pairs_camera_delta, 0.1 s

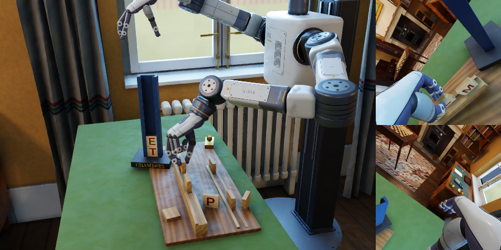R -160 -305 1232, 3 92 39, -98 11 -18, 96, tips 15 -12 123, 21 106 124, 4 106 125, -13 107 122, -28 104 102. L -16 102 1061, 8 99 14, 99 -9 13, 7, tips 16 -35 124, 24 -58 125, 6 -58 125, -10 -40 64, -21 -39 58. Camera 607, -3 -92 -39

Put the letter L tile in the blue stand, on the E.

R: position x=+0 y=+0 z=+0 | L: position x=-9 y=-43 z=-5 rotation rx=+0.3 ry=+10.1 rz=+4.3 grip=-7 thumb thumb_x=+1 thumb_y=-15 thumb_z=-5 index index_x=-2 index_y=+9 index_z=-3 middle middle_x=+0 middle_y=+7 middle_z=-3 ring ring_x=+0 ring_y=+0 ring_z=-2 little little_x=+1 little_y=+0 little_z=-3
